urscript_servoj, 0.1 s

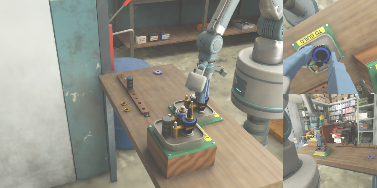R joints -31 32 116 4 27 60, 455 268 902, 5 7 -100, 53 85 9, 48. Torso joints 196. Base. Camera 846 1301 1567, -11 -85 -51, -99 13 0
servoj([-0.5468, 0.5502, 2.0309, 0.0690, 0.4779, 1.0449])
rq_move(120)
set_torso([0.196])
set_base([0.000, 0.000, 0.0000])

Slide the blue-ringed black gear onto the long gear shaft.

servoj([-0.5472, 0.5658, 2.0322, 0.0698, 0.4601, 1.0439])
rq_move(147)
